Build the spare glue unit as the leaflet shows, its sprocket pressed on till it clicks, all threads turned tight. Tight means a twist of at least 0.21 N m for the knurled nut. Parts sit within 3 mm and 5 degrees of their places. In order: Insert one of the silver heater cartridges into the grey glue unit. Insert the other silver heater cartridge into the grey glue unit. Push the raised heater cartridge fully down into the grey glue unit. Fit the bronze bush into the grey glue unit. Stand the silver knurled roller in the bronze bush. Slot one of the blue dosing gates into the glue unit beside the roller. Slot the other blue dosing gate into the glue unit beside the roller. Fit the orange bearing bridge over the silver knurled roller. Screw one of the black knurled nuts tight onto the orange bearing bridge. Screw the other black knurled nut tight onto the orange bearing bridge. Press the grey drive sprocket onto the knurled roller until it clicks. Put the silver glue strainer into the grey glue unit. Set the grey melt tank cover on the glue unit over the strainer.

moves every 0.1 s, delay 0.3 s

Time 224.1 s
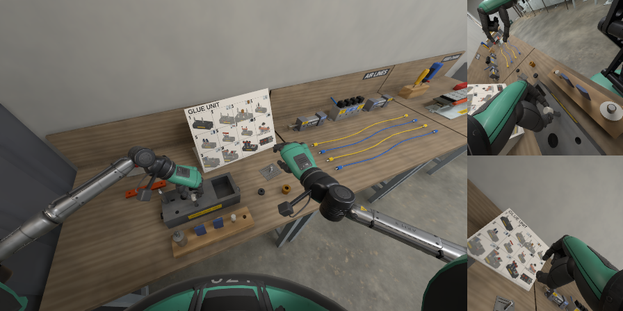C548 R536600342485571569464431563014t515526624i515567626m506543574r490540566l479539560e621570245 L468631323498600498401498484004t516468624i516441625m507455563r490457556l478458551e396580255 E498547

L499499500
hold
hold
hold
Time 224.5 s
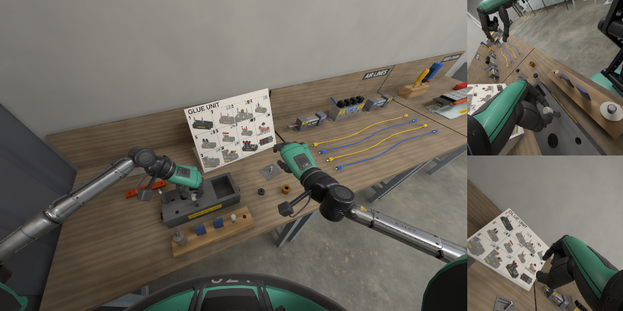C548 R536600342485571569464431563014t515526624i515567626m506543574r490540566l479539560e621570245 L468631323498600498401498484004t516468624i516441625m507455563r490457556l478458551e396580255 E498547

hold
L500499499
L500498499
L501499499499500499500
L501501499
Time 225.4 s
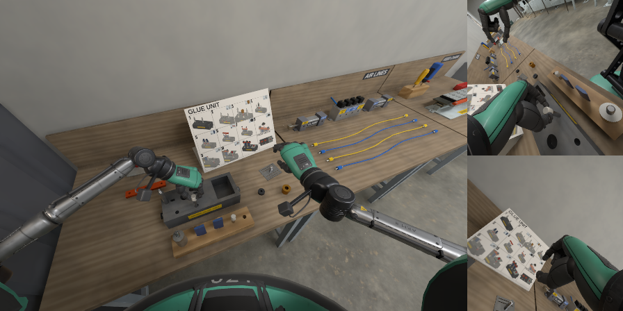C548 R536600342485571569464431563014t515526624i515567626m506543574r490540566l479539560e621570245 L468631322499600497401498484004t515468624i516441625m507455563r490457556l478458551e396580254 E498547

L500499500
hold
L500499500t502488496
hold
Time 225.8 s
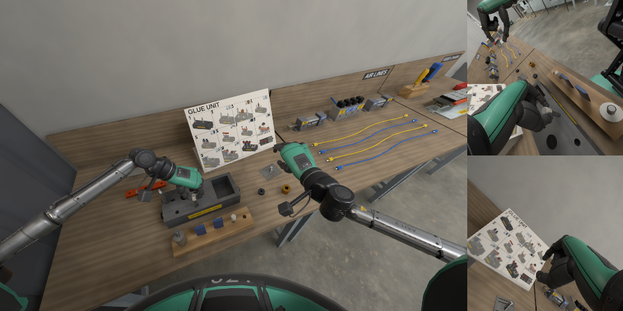C547 R536600343485571569464431563014t515526624i515567626m506543574r490540566l479539560e621570245 L468631322499600497401499484004t515467623i516442624m507455563r490457556l478458551e397580255 E498547

hold
hold
L499499500500503500500
L499500500500509500500
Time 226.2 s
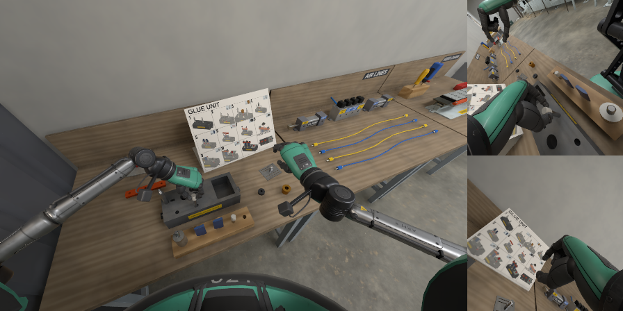C548 R536600342485571569464431563014t515526624i515567626m506543574r490540566l479539560e621570245 L468631322499600497401498484004t516467623i516442625m507455563r490457556l478458551e397580254 E498547

L500500500500513500500
L500500499500515500500
L500500499500515500500
L500500500500515500500
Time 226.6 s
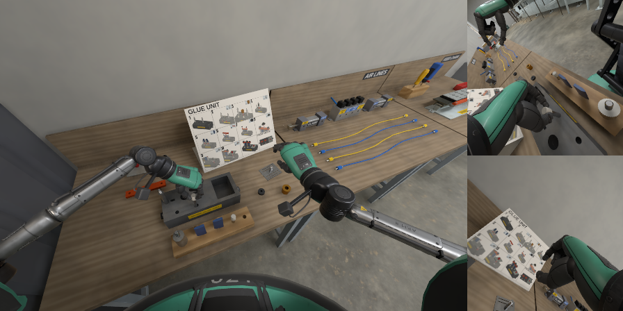C547 R536600342485571569464431563014t515526624i515567626m506543574r490540566l479539560e621570245 L468631322499600498400499493004t516467623i516442625m507455563r490457556l478458551e397580256 E498547

L499500500500513500500
L499502500499507500500
L500503500
L500503499
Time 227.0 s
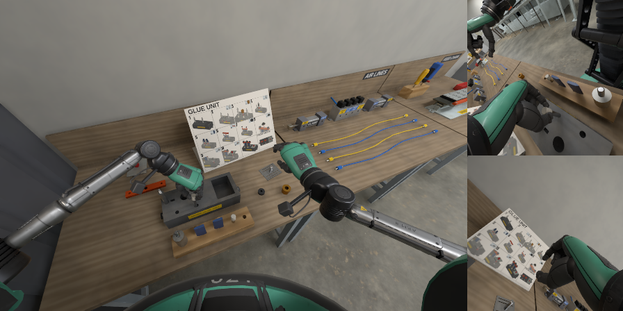C548 R536600342485571569464431563014t515526624i515567626m506543574r490540566l479539560e621570245 L468631322498600498401499515004t516467623i516442625m507455563r490457556l478458551e400580260 E498547

L499505499
L499507500
L500500500500500500500
L500497500
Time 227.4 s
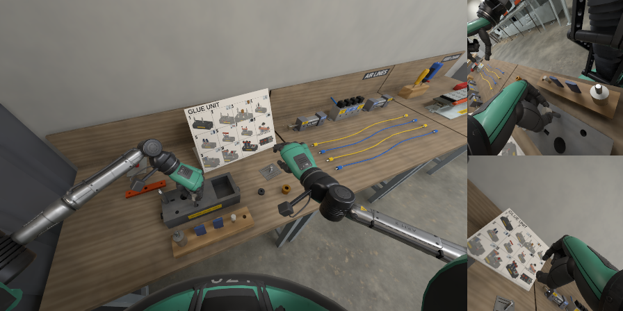C547 R536600343485571569464431563014t515526624i515567626m506543574r490540566l479539560e621570245 L468632322498600498402499519003t516467623i516442625m507455563r490457556l478458551e401580262 E498547

Lt500495499i501504499
hold
Li501505499
Lt500494499i501506498
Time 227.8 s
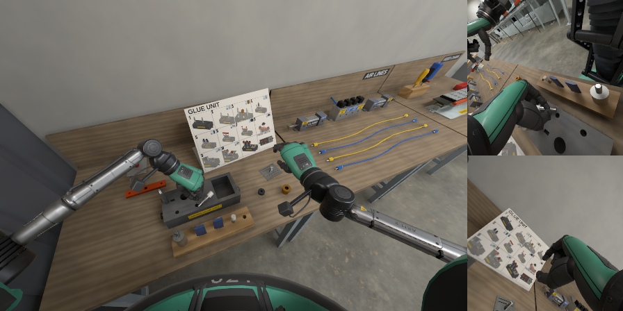C548 R536600342485571569464431563014t515526624i515567626m506543574r490540566l479539560e621570245 L468632322499600498402499519000t516460621i517449622m507455563r490457556l478458551e401580261 E498547

Li501507497
Lt500496500i500504499m500499499r500499499l500499499
Lt499502502i499497502m499501512r500503510l501503509
Lt499501502i499497503r500503510
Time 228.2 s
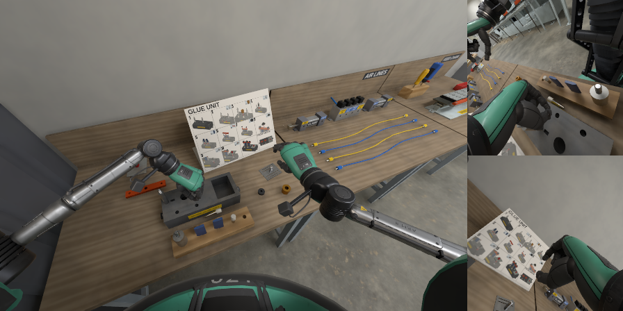C547 R536600342485571569464431563014t515526624i515567626m506543574r490540566l479539560e621570245 L468632322499600498402499519000t516460622i517449623m507455563r490457556l478458551e401580261 E498547

L499499500500503501500t499499501i500500501
L499500500500509501500t499496500i500503500
L500500500500514500500t500498499i500503499
L500500500500515500500t501493498i501507498m500500498r500500499l500499499
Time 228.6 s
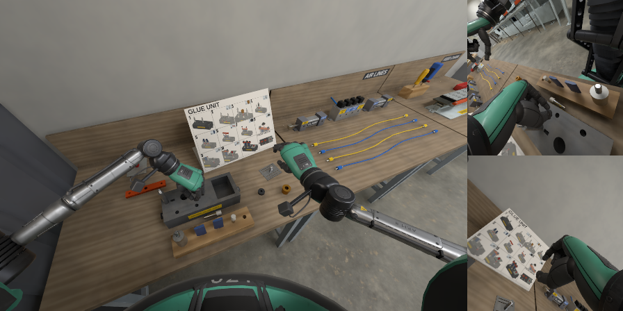C548 R536600342485571569464431563014t515526624i515567626m506543574r490540566l479539560e621570245 L468632322498600498402499519000t515461624i516446626m506457573r490460565l479461558e401580261 E498547

L500500500500515500500t501488495i502513495m500500497r500500497l500500497
L500500500500515500500t501494498i501507498m500500497l501500497
L500500500500513500500t500497499i500504499m500500497r500500497l501500497
L499502500i501504499m500500497r500500497l500500498
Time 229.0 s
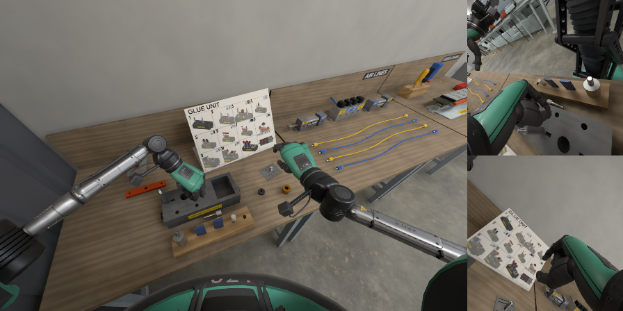C548 R536600342485571569464431563014t515526624i515567626m506543574r490540566l479539560e621570245 L467632322497600499408498538000t515459624i517448625m506456574r490460565l479461559e403580265 E498547

L500503500i501503499m500500497r500499498l500499498
L500503500
L500504500r500499499
L500505500
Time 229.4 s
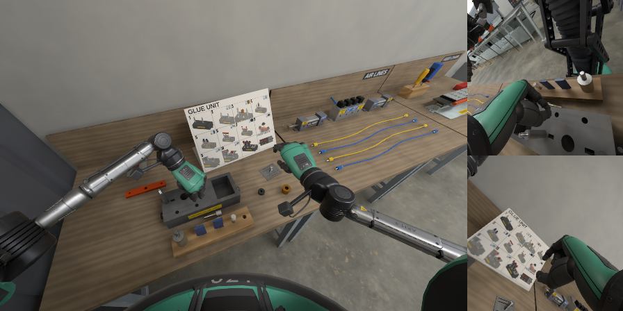C548 R536600342485571569464431563014t515526624i515567626m506543574r490540566l479539560e621570245 L467633322497600499414498551000t515460624i517448626m506456570r490460561l479461556e406580268 E498547

L500505500
L500505499
L500505499
L500505500
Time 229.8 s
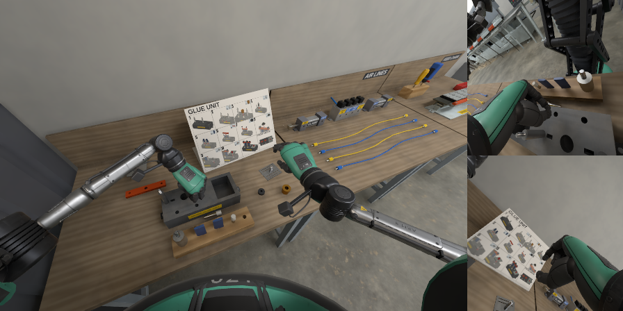C548 R536600342485571569464431563014t515526624i515567626m506543574r490540566l479539560e621570245 L467635322497600499414498551000t515460624i517448626m506456568r490459560l479460555e406580268 E498547

L500506500t500497499
L500506500
L500505500
L500505500
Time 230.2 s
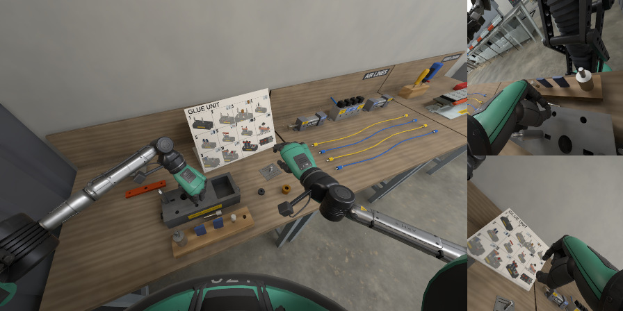C548 R536600342485571569464431563014t515526624i515567626m506543574r490540566l479539560e621570245 L467637322497600499414498551000t515460624i517448626m506456568r490459560l479460555e407581268 E498547

L500505500
L500505500
L500505500
L500505500
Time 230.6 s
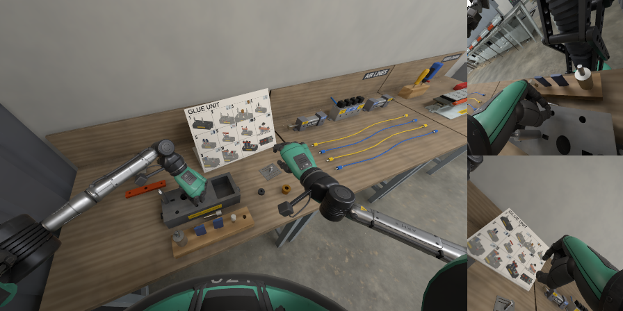C548 R536600342485571569464431563014t515526624i515567626m506543574r490540566l479539560e621570245 L467640322497600499414498551000t515460624i517448626m506456568r490459560l479460555e407582268 E498547

L500505500
L500506500
L500506500
L500505500
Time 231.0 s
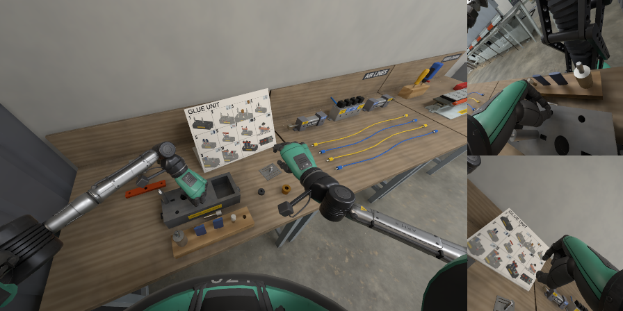C548 R536600342485571569464431563014t515526624i515567626m506543574r490540566l479539560e621570245 L467642322497600499414498551000t515460624i517448626m506456568r490459560l479460555e408582268 E498547

L500504500
hold
hold
L500491500
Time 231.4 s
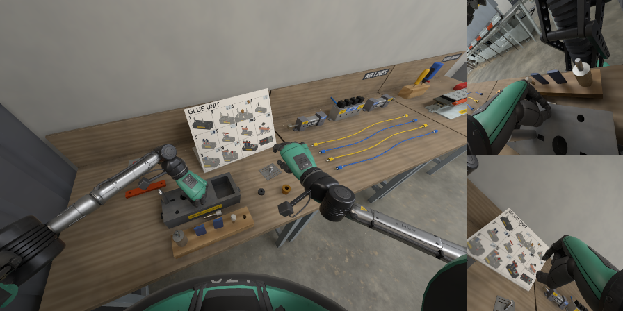C548 R536600342485571569464431563014t515526624i515567626m506543574r490540566l479539560e621570245 L467644322497600499414498551000t515460624i517448626m506456568r490459560l479460555e409583268 E498547

L500480500
L499468500
L499464499502501499500
L500470499506501498500
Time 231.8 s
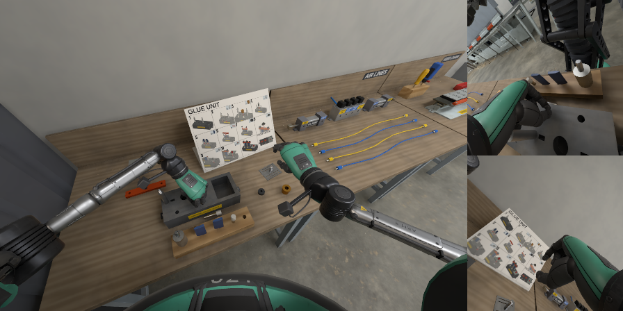C548 R536600342485571569464431563014t515526624i515567626m506543574r490540566l479539560e621570245 L467640322497600499414498551000t515460624i517448625m506456568r490459560l479460555e408582268 E498547

L500479498508500498500
L500488498508500498500
L500493499507500498500
L500497499
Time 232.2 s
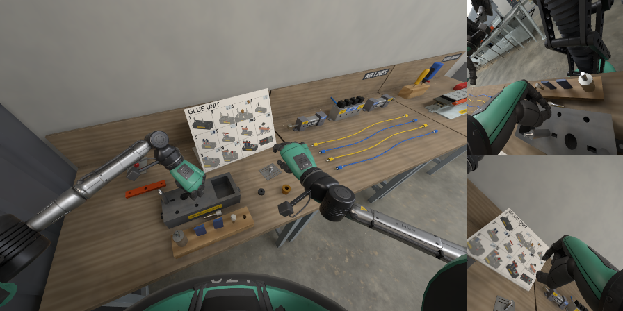C548 R536600342485571569464431563014t515526624i515567626m506543574r490540566l479539560e621570245 L467628322499600507414496551000t515460624i517448625m506456568r490459560l479460555e403579266 E498547

hold
hold
hold
Le505507497
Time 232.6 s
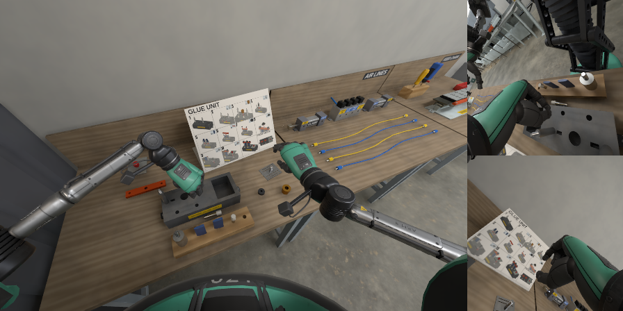C548 R536600342485571569464431563014t515526624i515567626m506543574r490540566l479539560e621570245 L467626322501599513414494551000t515460624i517448625m506456568r490459560l479460555e400578264 E498547

Le512517493
L500500500e518522491
Le520522490
Li500502499e522521491
L500500500e516515494
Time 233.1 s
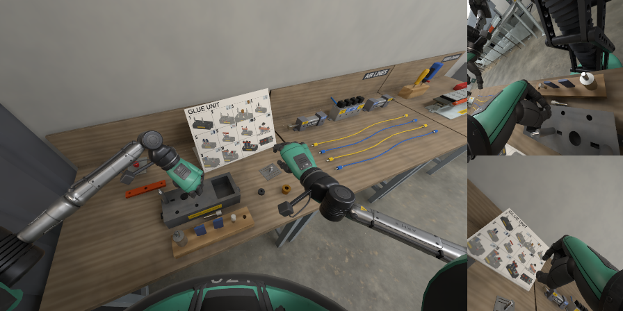C548 R536600342485571569464431563014t515526624i515567626m506543574r490540566l479539560e621570245 L467626322501599513414494551000t515460624i517448625m506456568r490459560l479460555e403582262 E498547

Le507506497
Lt501498499
hold
hold
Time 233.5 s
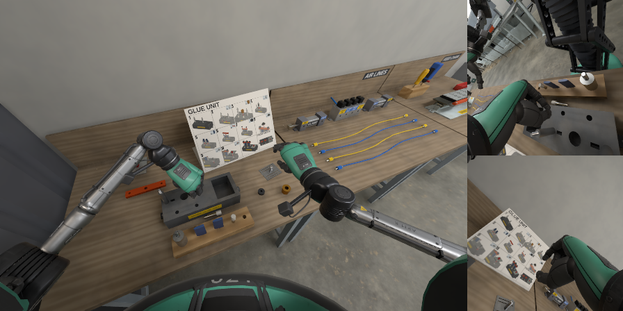C548 R536601342485571569464431563014t515526624i515567626m506543574r490540566l479539560e621570245 L467626322501599513414494551000t515460624i517448625m506456568r490459560l479460555e411590259 E498547

R496503498499497499500t500499500i500501500 L496498501502496500500
R492506496498493497500t500493500i500506500 L492496501503492499500t500497499
R487508495496489495500t500488500i500512500 L487495501504488499500
R483510493495486494500t500484500i500516500 L484494501505485499500
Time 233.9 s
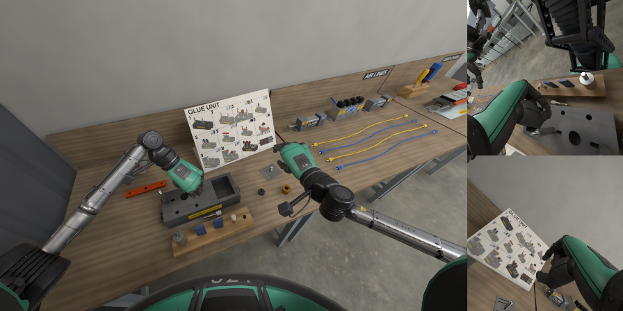C547 R535601342485571569464431563014t515526624i515567626m506543574r490540566l479539560e621570245 L467626322501599513414494550000t515460624i517448625m506456568r490459560l479460555e412591259 E498547

R481512492495484493500t500482500i500518500 L482493501505483498500
R481513492495483493500t500481500i500518500 L482493501505482498500i500503499
R481513493494483494500t500481499i500518499 L481493502506482498500
R481513492494482494500t500484498i500515498 L481493502506482498500i501503499
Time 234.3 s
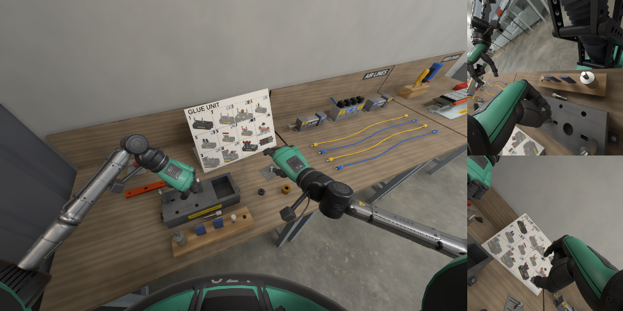C547 R528606339479577560445440558038t515511625i515584626m506543575r490540566l479539560e622567250 L460623323499598520404493529000t515460624i517448625m506456568r490459560l479460555e406590250 E498547

R481513492495482494500 L482493502506482498500i501503499
R480512492496482495500 L482493501506482498500
R479512492496482496500 L481492501506482498500e498502474
R480513492496482497500 L481492502506482497500
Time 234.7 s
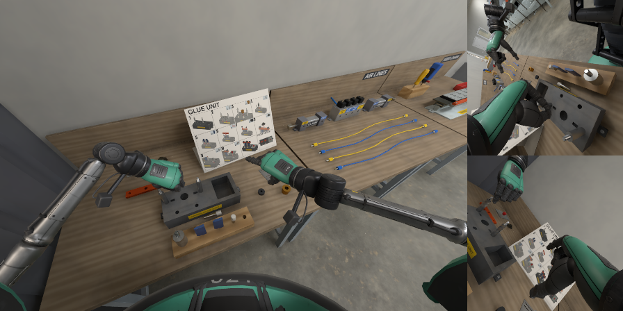C547 R519612335472583548426450544068t515490623i515604624m506543575r490540566l479539560e621563260 L452620324495596528400494501000t515460624i517448625m506456568r490459560l479460555e401589239 E498547

R480513492496481498500 L482493502506482497500
R480513493496481498500 L482493502507483497500
R480513493497481498500 L481493502507483496500
R481514493497481498500 L481493502507483495500
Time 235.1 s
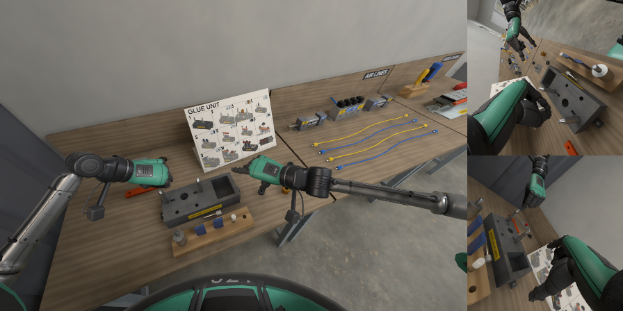C547 R510618330465587535414456524070t515489623i515605624m506543575r490540566l479539560e617554274 L443616325490593534404500473000t515460624i517448625m506456568r490459560l479460555e401590227 E498547

R481514492498481499500 L482493501508483495500
R481514492498481499500 L481493501508483495500
R480514492498481500500 L481493502508484495500
R480514492499481501500 L482493502508484495500
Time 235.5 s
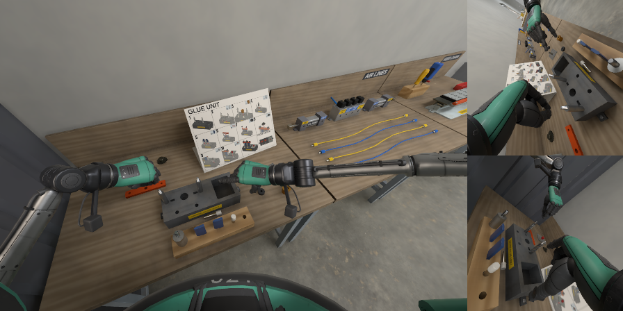C548 R503623327460589522409458503070t515489623i515605624m506543575r490540566l479539560e609544288 L436614325487591540412509453000t515460624i517448625m506456568r490459560l479460555e404591219 E498547

R480514492499481502500 L482493502508483495500e524509483
R480514492499482502500e468512514 L482493502508484495500e526509485
R481513492499483502500e473518509 L482493502508484494500
R483512493499484502500e476518506 L482493502508484493500
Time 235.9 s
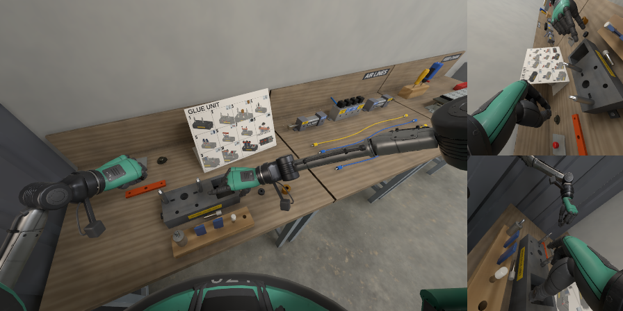C548 R494630323454589508412457478070t515489623i515605624m506543575r490540566l479539560e593539300 L427610326483586547428522435000t515460624i517448625m506456568r490459560l479460555e411593210 E498547

R487509494500488502500e481515504 L482493502509485493500
R491506496500492501500e487511502 L481493501509485493500
R496502499500496501500e493505501 L481492501509485492500e523504494
R499501500 L482493502509485492500e513501493
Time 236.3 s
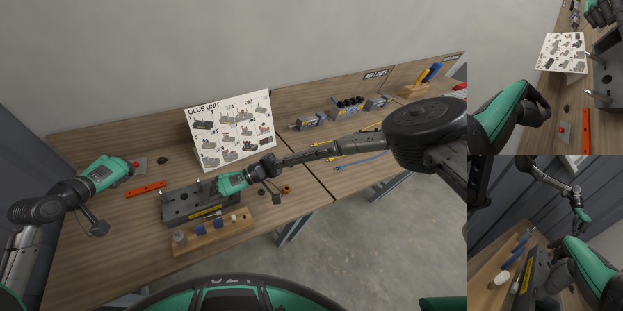C547 R486635319451587495422454458070t515489623i515605624m506543575r490540566l479539560e580546305 L419607327479582553448537423000t515460624i517448625m506456568r490459560l479460555e422597205 E498547

L482493502510485493500e507500493
L482493502510486493500e508500495
L483494502509487493500e512502499
R500499500 L485494502508487493500e515503502
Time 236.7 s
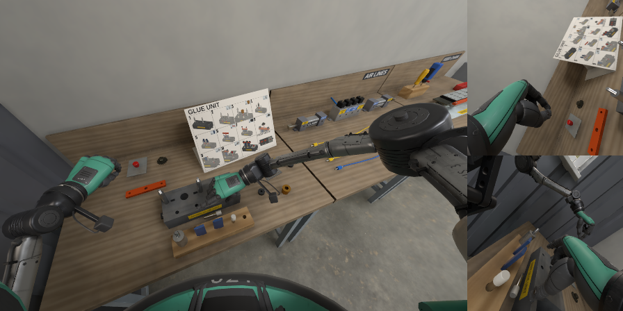C547 R484637318450586492425453454070t515489623i515605624m506543575r490540566l479539560e576549306 L411604328476577559471552420000t515460624i517448625m506456568r490459560l479460555e431599202 E498547

L488496501506490495500e514504503
L492497501504494497500e510503503
L496498501502497498500e505502502
L499499500e503501501
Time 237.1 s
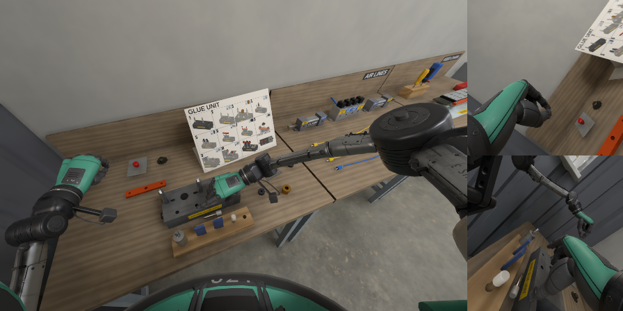C548 R484636318450587493425453454070t515489623i515605624m506543575r490540566l479539560e576548306 L403601329471571564494565424000t515460624i517448625m506456568r490459560l479460555e436600201 E498547

Le501500500
Li500503499
hold
hold
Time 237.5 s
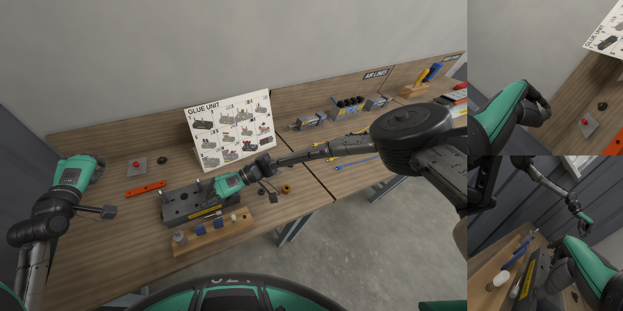C548 R484636318450587493425453454070t515489623i515605624m506543575r490540566l479539560e576548306 L402601329471571564497567426000t515460624i517448625m506456568r490459560l479460555e438600201 E498547

hold
hold
hold
R499500500
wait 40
R498510498
R497520497
R498524497
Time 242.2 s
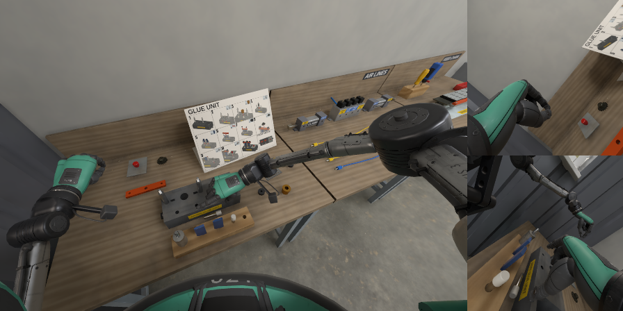C548 R484637318450587493425453454070t515489623i515605624m506543575r490540566l479539560e576549306 L402601329471571564497567425000t515460624i517448625m506456568r490459560l479460555e438600201 E498547

R499523499e495522494
R499521499e495521494
R500518500
R500511500500500500500
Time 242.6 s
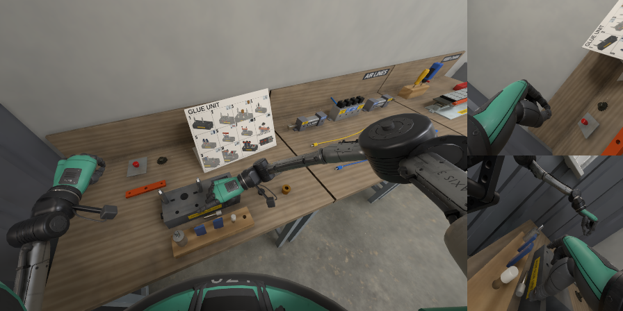C548 R483645317450586492425453454070t515489623i515605624m506543575r490540566l479539560e573557304 L402601329471571564497567425000t515460624i517448625m506456568r490459560l479460555e438600201 E498547

hold
hold
hold
hold
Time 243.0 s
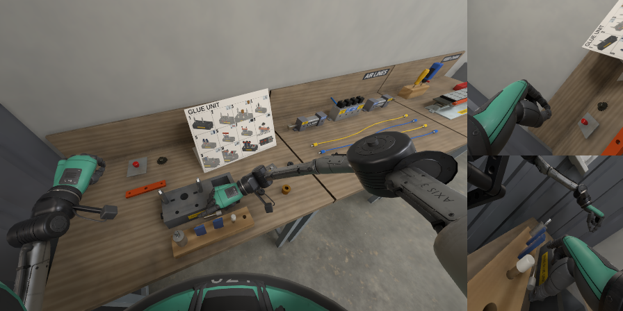C547 R483651317450586492425453454070t515489623i515605624m506543575r490540566l479539560e571561303 L402601329471571564497567425000t515460624i517448625m506456568r490459560l479460555e438600201 E498547

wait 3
R500501500
R500504500
R499505499
R499505499
R498505499
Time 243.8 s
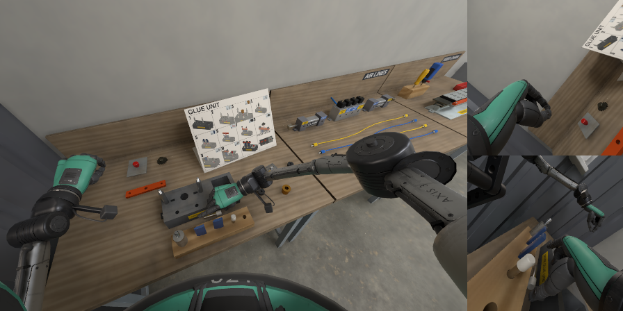C547 R483652317450586492425453454070t515489623i515605624m506543575r490540566l479539560e571562303 L402601329471571564497567425000t515460624i517448625m506456568r490459560l479460555e438600201 E498547

R497505499
R496503498
R500500500
hold
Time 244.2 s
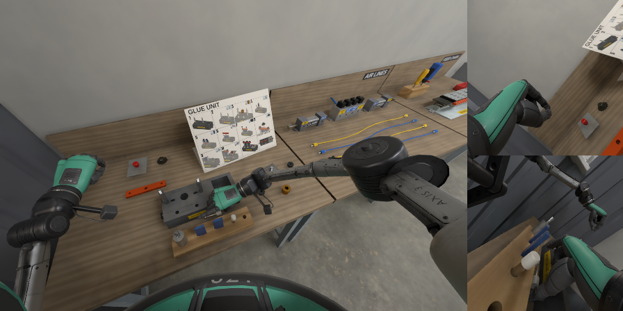C547 R482654317450586492425453454070t515489623i515605624m506543575r490540566l479539560e570563302 L402601329471571564497567425000t515460624i517448625m506456568r490459560l479460555e438600201 E498547

hold
hold
hold
hold
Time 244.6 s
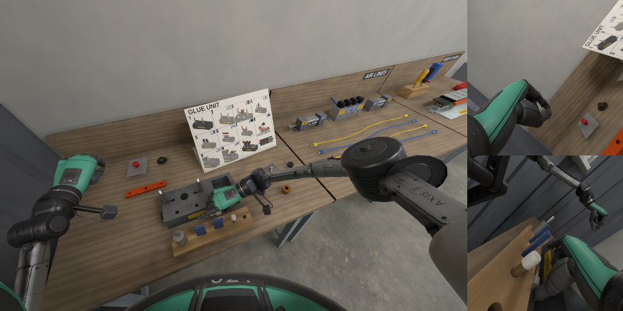C547 R482654317450587492425453454071t515488623i515605624m506543575r490540566l479539560e569564302 L402601329471571564497567425000t515460624i517448625m506456568r490459560l479460555e438600201 E498547

Rt501500500
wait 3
Rt501501500
Rt501503500
Rt501504501
hold
R500500500t499498501
Rt499497500
Rt499496499
Rt500496499
R499499499
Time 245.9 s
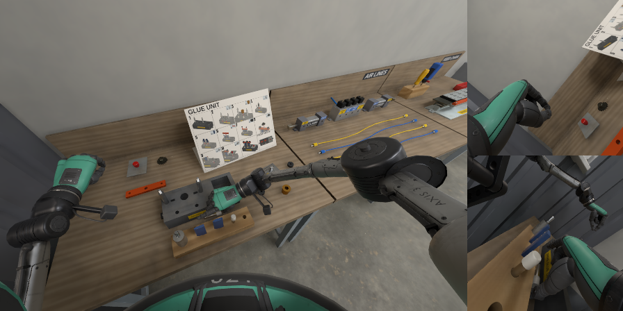C547 R482654317450586492425453454068t516492624i515605624m506543575r490540566l479539560e569564302 L402601329471571564497567425000t515460624i517448625m506456568r490459560l479460555e438600201 E498547

R497498498
R495498498
R494499498t500501500
R494500498
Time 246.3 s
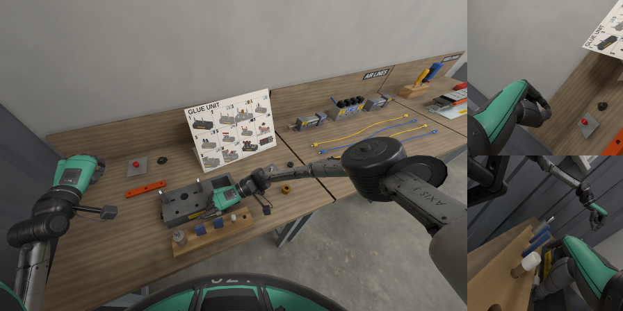C547 R482654317450587492425453454072t515487623i515605624m506543575r490540566l479539560e569564302 L402601329471571564497567425000t515460624i517448625m506456568r490459560l479460555e438600201 E498547

R495500498
R495499498
R495499497
R495500497
